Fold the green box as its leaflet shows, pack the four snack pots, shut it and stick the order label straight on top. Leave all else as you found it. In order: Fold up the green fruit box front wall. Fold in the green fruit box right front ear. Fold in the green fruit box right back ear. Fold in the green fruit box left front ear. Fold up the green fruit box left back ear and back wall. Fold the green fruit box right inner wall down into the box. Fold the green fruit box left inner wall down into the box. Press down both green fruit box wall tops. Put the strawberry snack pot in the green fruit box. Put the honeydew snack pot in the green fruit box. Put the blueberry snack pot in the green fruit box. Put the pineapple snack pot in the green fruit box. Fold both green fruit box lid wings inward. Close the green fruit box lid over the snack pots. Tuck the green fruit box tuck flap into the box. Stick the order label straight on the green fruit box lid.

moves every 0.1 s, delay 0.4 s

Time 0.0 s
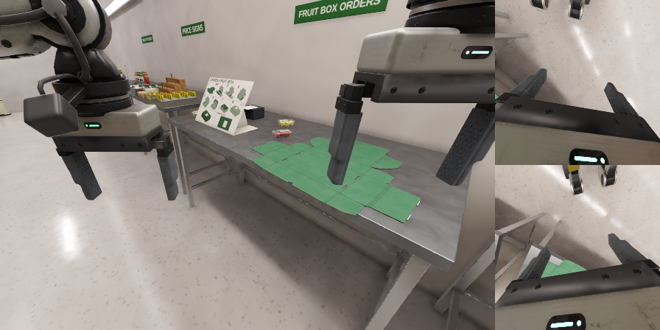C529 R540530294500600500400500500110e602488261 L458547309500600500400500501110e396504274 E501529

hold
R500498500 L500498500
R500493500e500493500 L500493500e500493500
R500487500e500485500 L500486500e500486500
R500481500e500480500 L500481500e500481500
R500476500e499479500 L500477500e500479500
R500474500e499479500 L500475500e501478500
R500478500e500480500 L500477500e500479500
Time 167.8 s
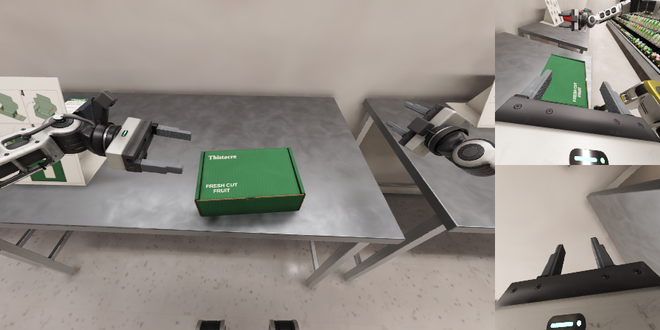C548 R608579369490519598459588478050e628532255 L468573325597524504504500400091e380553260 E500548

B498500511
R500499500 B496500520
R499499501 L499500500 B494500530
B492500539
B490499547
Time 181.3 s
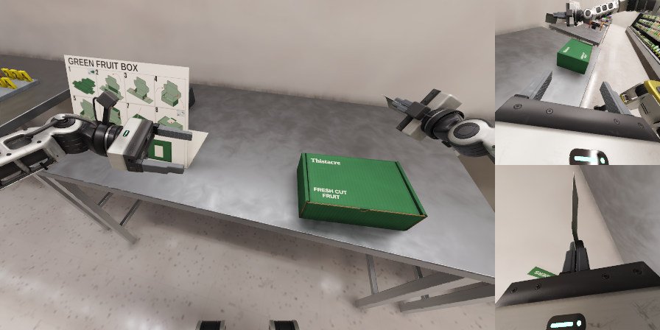C548 R608574378492520598458588478000e626531261 L469574325597524503504500400091e380554260 E500548

R499500501 B495500483
R498500502 B498500492
L499500500
hold
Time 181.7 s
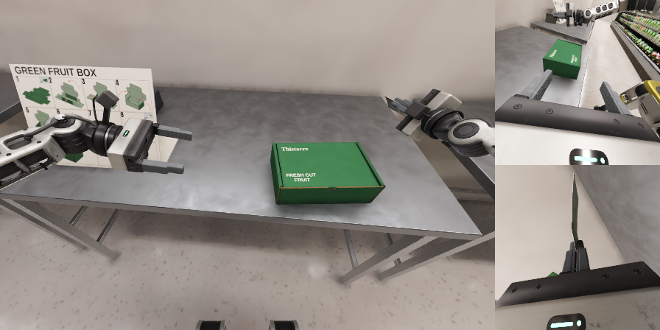C548 R608574378492520598458588478000e626531261 L469574325597524503504500400091e380554260 E500548

hold
hold
R500500500
R499500500
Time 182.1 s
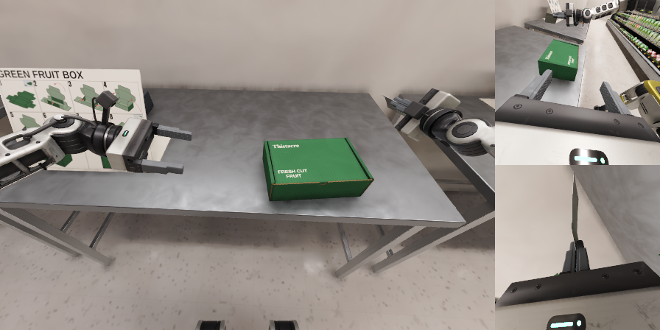C548 R607574379492520598458588478000e626531262 L469574325597524504504500400091e380554260 E500548

R496501501500499500500
R494501501500498501500
R492502501499497501500
R490503501499496501500e499507499
R488502502499496501500e500510500 Le500500500
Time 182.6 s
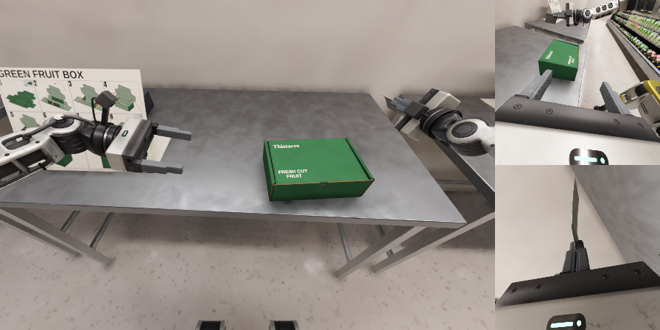C548 R607574379492520598458588478000e626531262 L469574325597524504504500400091e380554260 E500548

R488503501499496502500e499510501
R487502501500495502500e499509501
R488502500499495501500e500509498
R489502501499496501500e500511497
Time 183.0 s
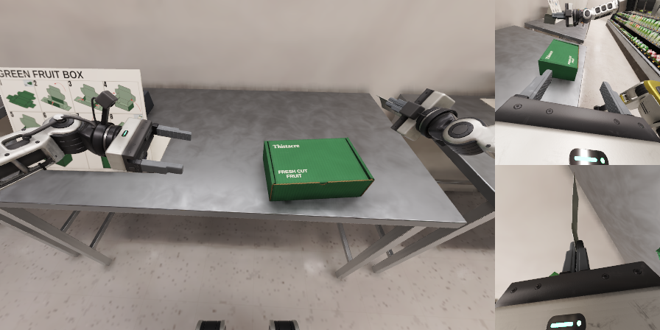C548 R604575379487521597458588476000e626533262 L469573325597524504504500400091e380553260 E500548

R489501500500496501500e499514499
R489502500499496501500e499513498
R490501500499496501500e499513497
R490501500499496501500e499514496
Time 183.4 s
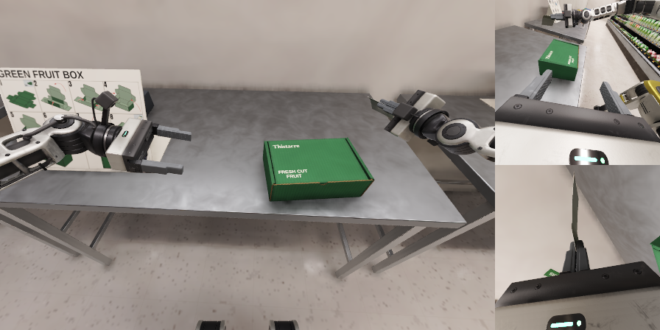C548 R598576380480522596458586472000e625537262 L469574325597524504504500400091e380554260 E500548

R490502499499496501500e498515497
R487502499499495502500e497516498
R483502498499493502500e497513499
R478502497498491502500
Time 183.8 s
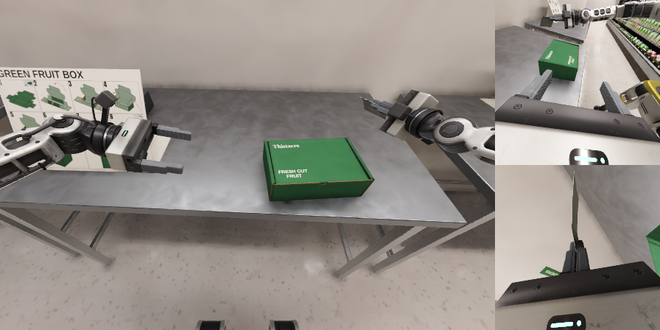C548 R594577380474522594458585468000e625542261 L469574325597524504504500400091e380553260 E500548

R470501494498487503500e497503505
R457501487496480504500e497500507
R450497480494474505500e497499507
R454494475493474505500e497501506
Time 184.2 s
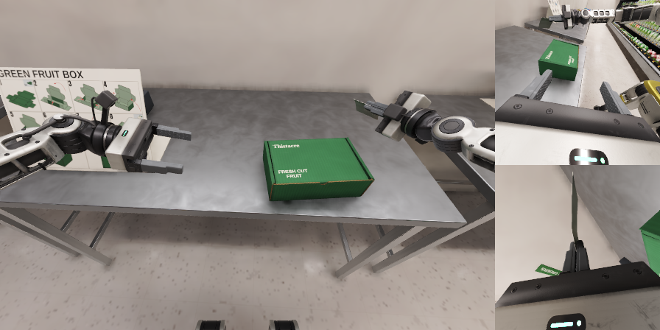C548 R588578379466524591459583463000e624549261 L469573325597524504504500400091e380553260 E500548

R464494473493476503500e497505503
R473493472493478502500e497506502
R480493473494481502500e497507502
R486492475495483502500e497507501
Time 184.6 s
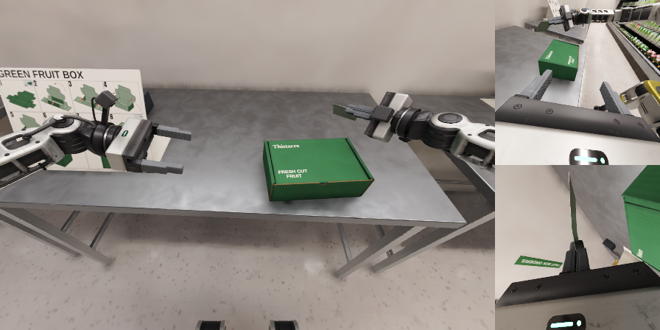C548 R573578375445525579465580450000e623549263 L469574325597524504504500400091e380554260 E500548

R491493476495485501500e497507501
R495493478495487500500e498506500
R497494480496489500500e498506500
R498495484497491500500e498505500
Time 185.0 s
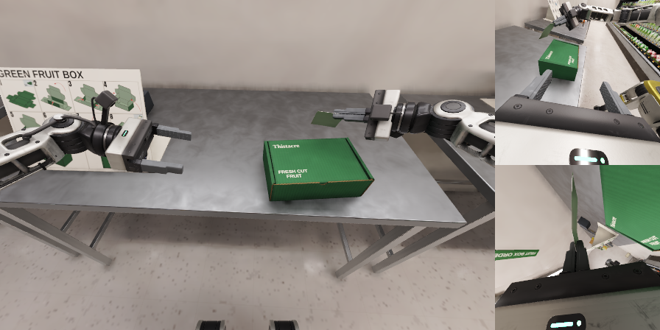C548 R558574361418529550484572432000e621552264 L469574325597524504504500400091e380553260 E500548

R499495487498493500500e499503500
R500497490498494500500e499502500
R500498494e499501501
R500499498
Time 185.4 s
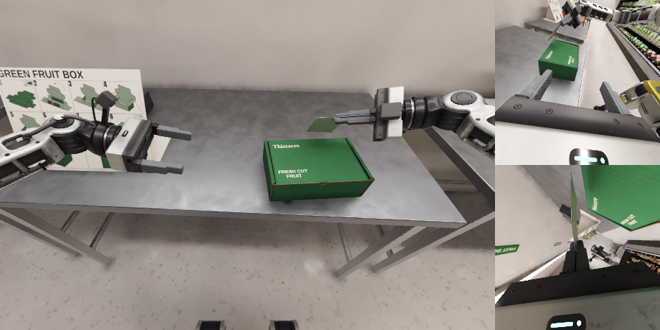C548 R555571352410532530498566425000e621554264 L469574325597524504504500400091e380554260 E500548

R500500499500499500500
hold
hold
hold
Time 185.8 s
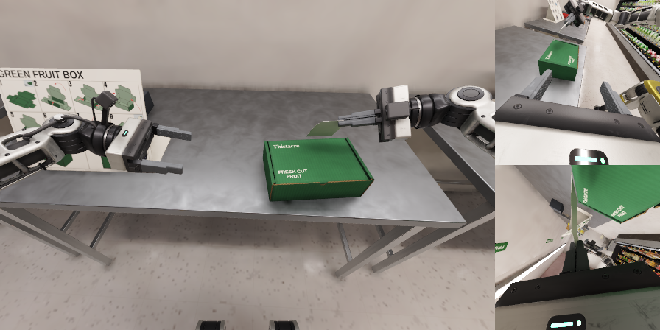C548 R555570347408533522504564424000e620555264 L469574325597524504504500400091e380554260 E500548

hold
hold
R499500501
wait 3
R500502500
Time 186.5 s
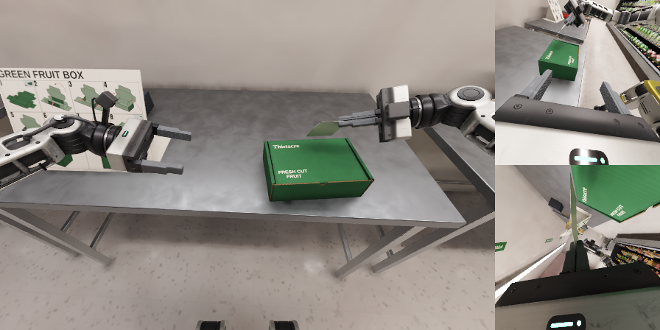C548 R555570347408533521505564424000e620556264 L469574325597524504504500400091e380554260 E500548

R500506500
R500512500
R500516500
R500518499
R500518497499500500500
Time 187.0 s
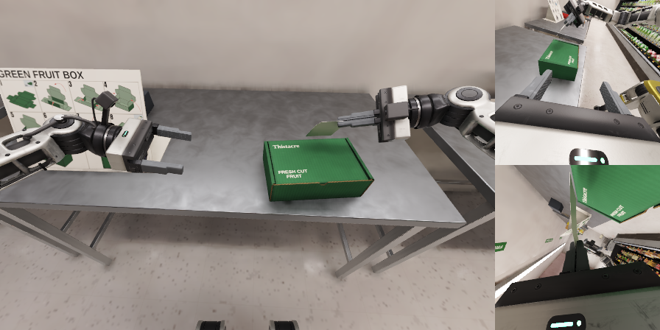C548 R555571347408533521505564424000e620556265 L469574325597524504504500400091e380554260 E500548

R500518493497500500500
R500517489494500500500
R500519487492500499500
R500520487490500499500
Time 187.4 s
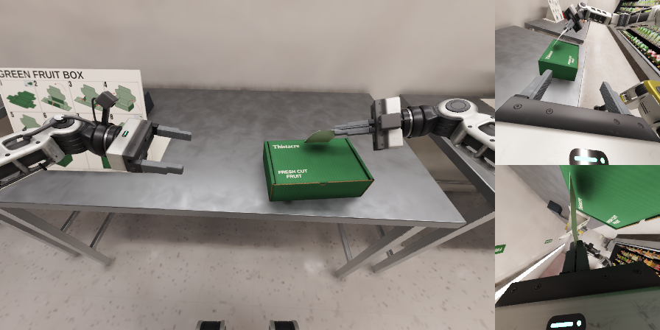C548 R555578347408532521505564424000e619558264 L469574325597524504504500400091e380554260 E500548

R501520489490500500500
R501520493490500500500
R500519496493500499500
R500516498495500499500e498502503
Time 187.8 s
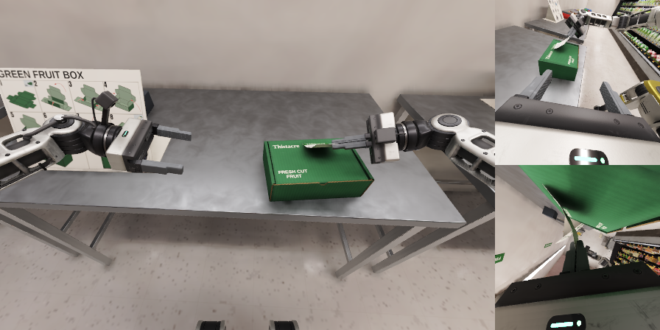C548 R555586342408535518505556418000e619560262 L469574325597524504504500400091e380554260 E500548

R500511499e499500503
R500506501499500500500
hold
R500506500
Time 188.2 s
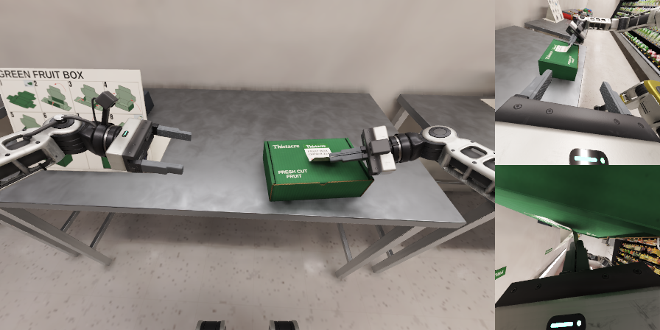C548 R555594339408538514506545411000e619562261 L469574325597524504504500400091e380554260 E500548

hold
hold
R501505500
R501503500
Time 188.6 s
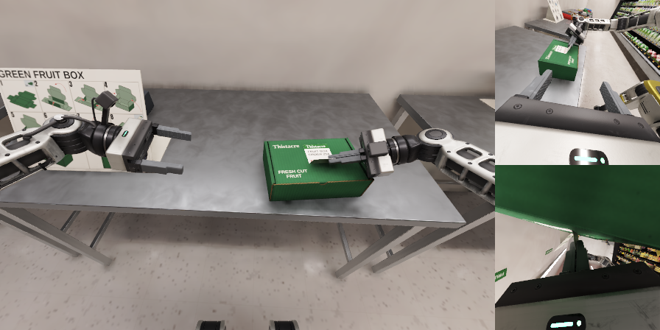C548 R555595339408537513505544411000e618562263 L469574325597524504504500400091e380554260 E500548

R501501500
R500499500499500499515
R500496499
R500492497
R501488493
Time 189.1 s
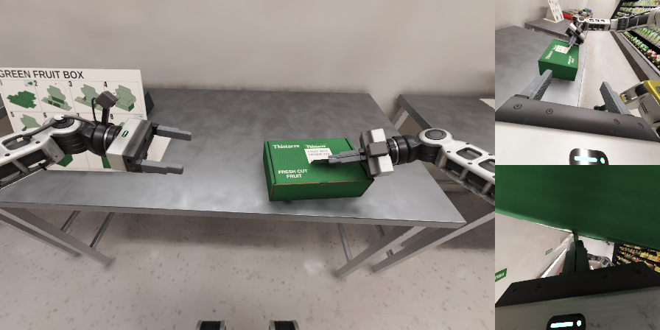C548 R555595339408537513505544411000e618562262 L469574325597524504504500400091e380554260 E500548

R501485491
R501484492500501498500
R500486496499502495500
R499490505498504492500
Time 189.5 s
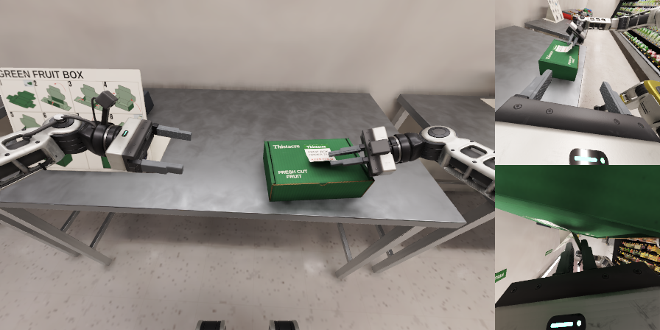C548 R555593338408538513506544410015e619561262 L469574325597524504504500400091e380554260 E500548

R499495511497505490500
R500497511498504491500
R500498508499503493500
R500500505
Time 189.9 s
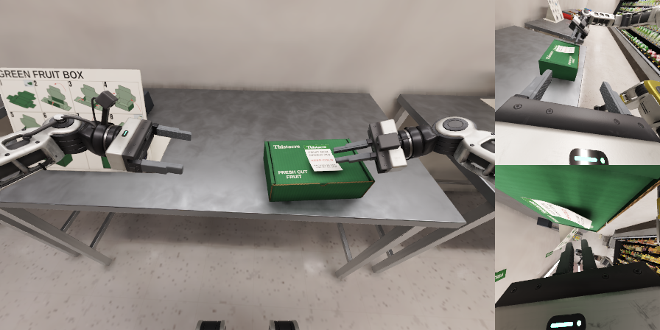C548 R555587336411543514506542410015e622556258 L469574325597524504504500400091e380554260 E500548

hold
hold
hold
R499502503499501497500
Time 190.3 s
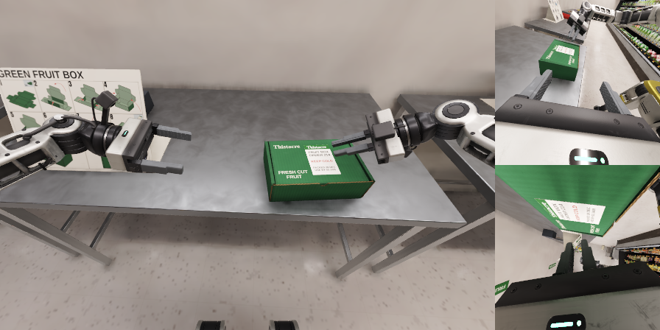C548 R555586340418554518506539408015e622553261 L469574325597524504504500400091e380554260 E500548

R498505508499502494497
R496509514498504491500
R495513520497505488500
R494515523497506485500
R494515523497507484488
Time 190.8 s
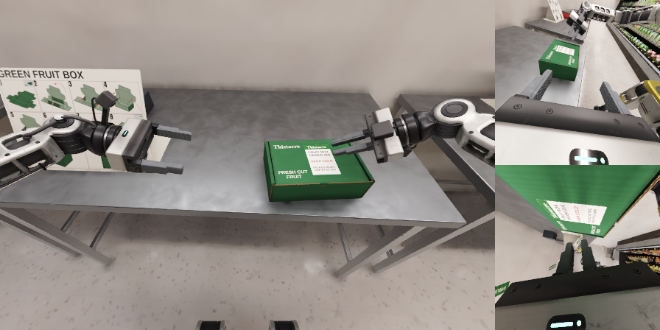C548 R555586341419555518506539408015e622553262 L469574325597524504504500400091e380554260 E500548

R496514520498506486500e488494522
R497513516498504489500e489496518
R499513510499503493500
R499512504
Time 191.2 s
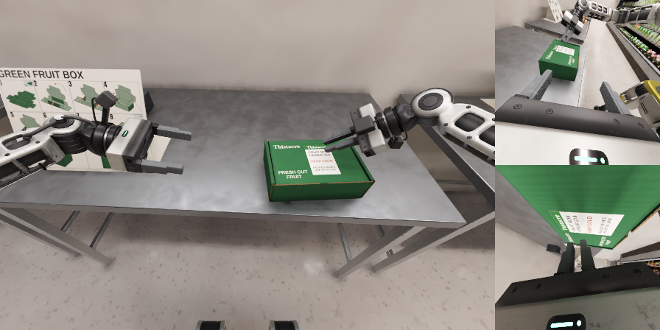C548 R553591349431569521506534406012e618554270 L469574325597524504504500400091e380554260 E500548

R500509501
R500505500
R500501500
R500497499
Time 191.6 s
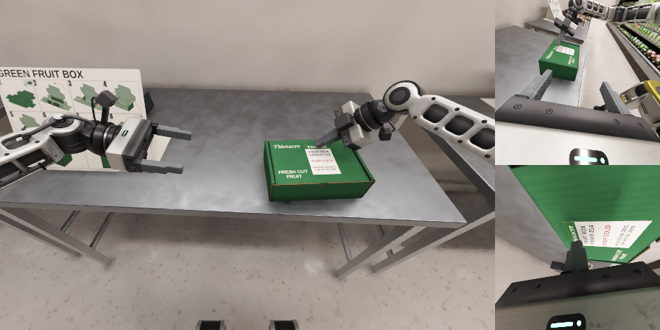C548 R552597356445580523505531405000e613552278 L469573325597524504504500400091e380553260 E500548

R500493493
R500491486
R501495481
R501500479
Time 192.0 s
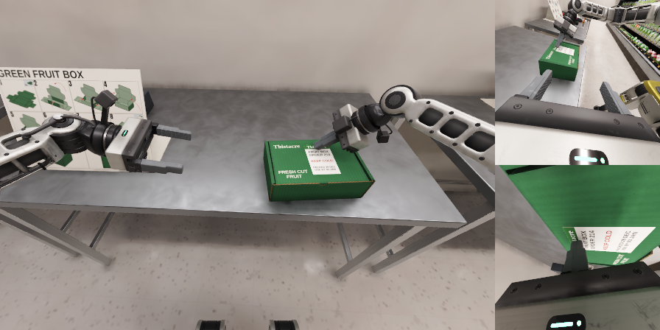C548 R552599356445580524504531405000e612553278 L469573325597524504504500400091e380553260 E500548

R501506485
R500509493
R500509498
R500506500
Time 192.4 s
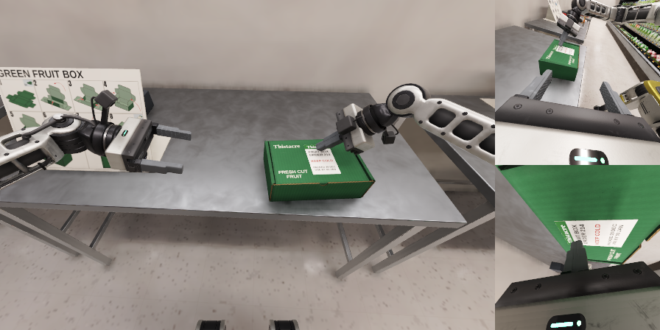C548 R552596351446580524504531405000e616552274 L469573325597524504504500400091e380553260 E500548

R500501500
R500497499
R500493493
R501491486
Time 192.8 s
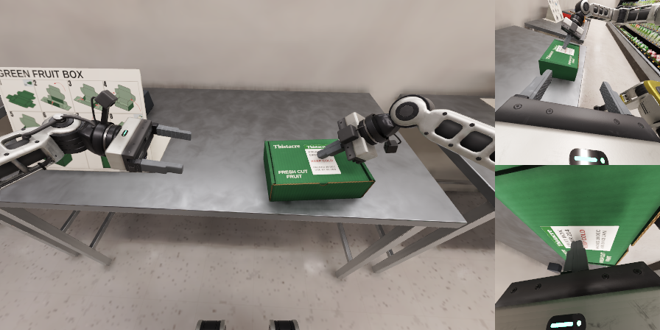C548 R552599347445580524504531405000e618552271 L469573325597524504504500400091e380553260 E500548

R501495481
R501501480
R501506485
R500509493
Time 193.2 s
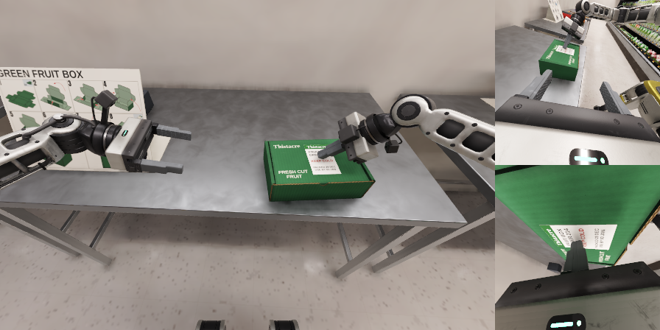C548 R552597345445580524504531405000e618552270 L469573325597524504504500400091e380553260 E500548

R500509498
R500507500
hold
hold
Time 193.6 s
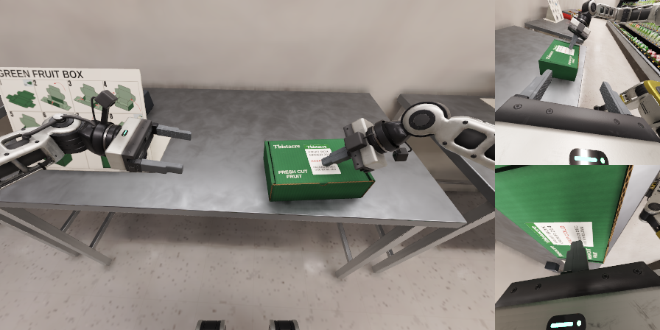C548 R552597338445580524504531405000e622550264 L469573325597524504504500400091e380553260 E500548

R500497501
R502489501500500499513
R509477501500500501500
R518470500500499502516e508484491
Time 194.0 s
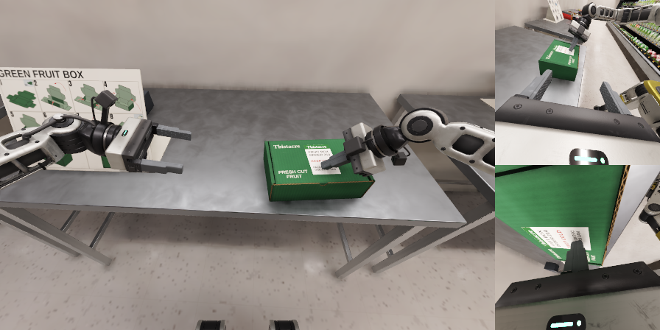C548 R552599337445580524504531405000e622550264 L469573325597524504504500400091e380553260 E500548

R530471500501498504500
R539474500501498505519
R544476500501498506500
R544476500501498506519
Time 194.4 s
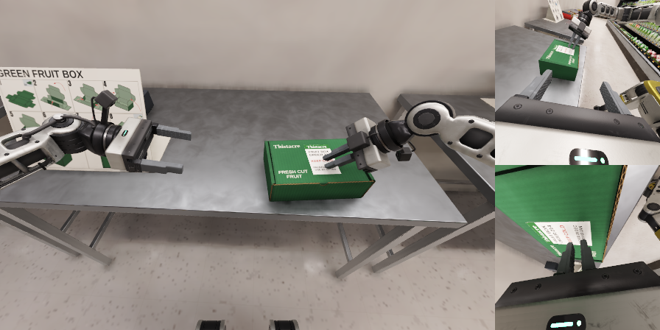C548 R553596337445580524504531405013e623549263 L469573325597524504504500400091e380553260 E500548

R543477500501498506500
R540479501501498505504
R530484500500499504500
R519490500
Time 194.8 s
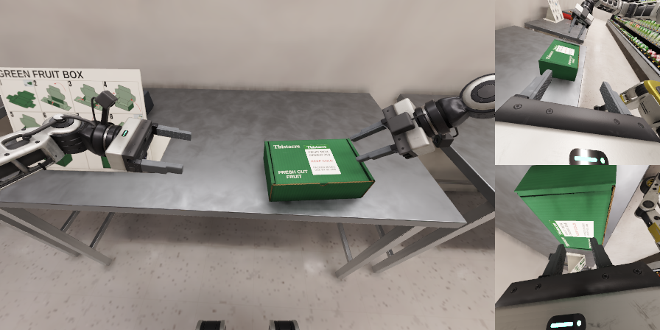C548 R570582338439576523505533406047e627542256 L469574325597524504504500400091e380553260 E500548

R509495500500500501500
hold
hold
hold
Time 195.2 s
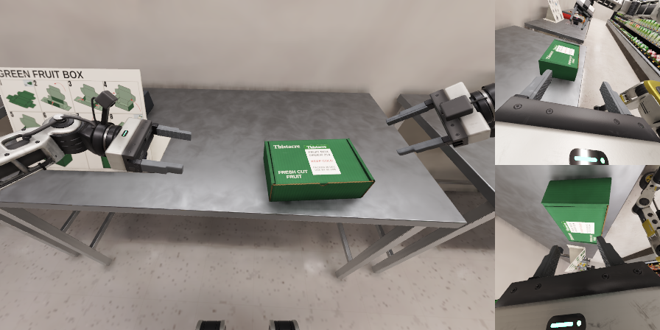C548 R587573338432570522504534406070e628540253 L469574325597524504504500400091e380553260 E500548

hold
hold
hold
hold
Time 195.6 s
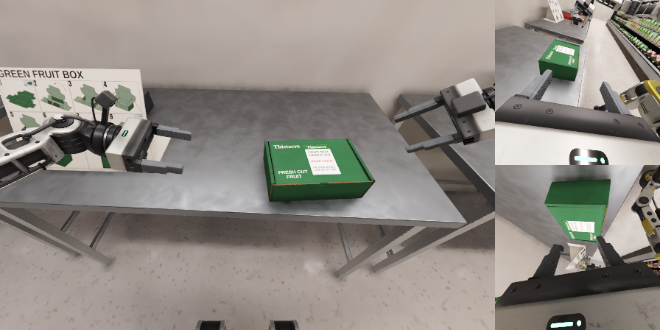C548 R589572338432570522504534406070e628540253 L469574325597524504504500400091e380553260 E500548

hold
hold
hold
hold
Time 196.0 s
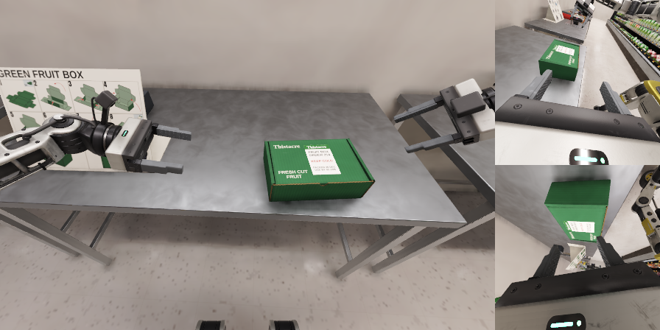C548 R589572338432570522504534406070e628540253 L469574325597524504504500400091e380553260 E500548

hold
hold
hold
hold
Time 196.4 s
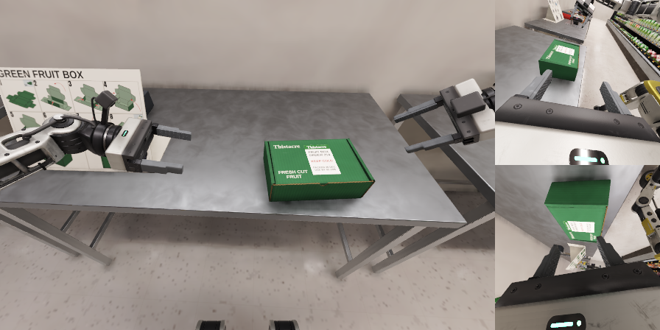C548 R589572338432570522504534406070e628540253 L469574325597524504504500400091e380553260 E500548

done
